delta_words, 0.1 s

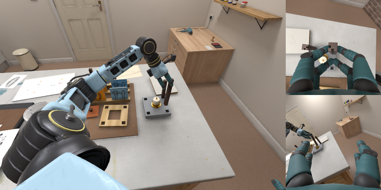R 382 377 64, 2 16 99, 90 43 -9, 112, tips 19 -66 131, 19 66 131, -19 66 131, -19 -66 131. L 118 416 490, 49 87 -2, 20 -14 -97, 11, tips 18 13 130, 19 -14 130, -19 -5 129, -19 5 128. Base. Head 45 45. Camera 623, 0 70 71, 100 0 0

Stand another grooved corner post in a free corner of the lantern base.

R left 1 tipaway 0 L right 14 down 33 near 8 cw 3 close 11t500479489i500533479m500527481r500472481 B500500500 E500500
